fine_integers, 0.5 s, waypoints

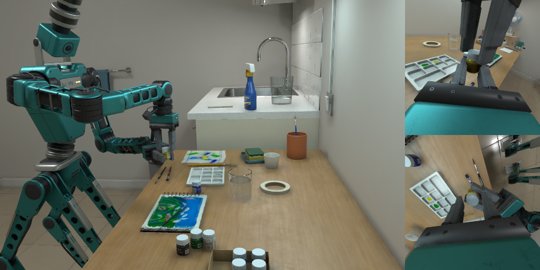R 481 -90 120, 0 0 -100, -98 21 0, 42. L 481 -92 82, 63 -78 0, -78 -63 0, 28. Camera 796 -1256 451, -15 96 -24, 99 14 -5
48115,-8968,11978,-19733,24430,7,4228,48144,-9181,8155,16838,-8096,16918,2781

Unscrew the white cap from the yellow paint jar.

48027,-9100,11891,-19756,24409,3,229,48138,-9172,8165,16885,-8130,16861,49
